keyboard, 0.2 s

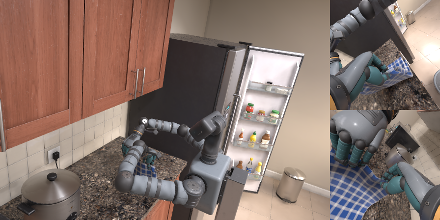R -94 773 1216, -6 99 -12, -46 -13 -88, 0, tips 17 38 123, 22 53 125, 6 48 126, -13 47 122, -28 49 109. L 28 772 1156, 6 99 13, -44 14 -89, 0, tips 15 -32 124, 21 -47 125, 5 -47 125, -13 -48 122, -28 -49 110. Camera 1886, 5 35 94, 99 -14 0

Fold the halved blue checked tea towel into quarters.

R> a11 f23 s23 L> a11 f22 s23
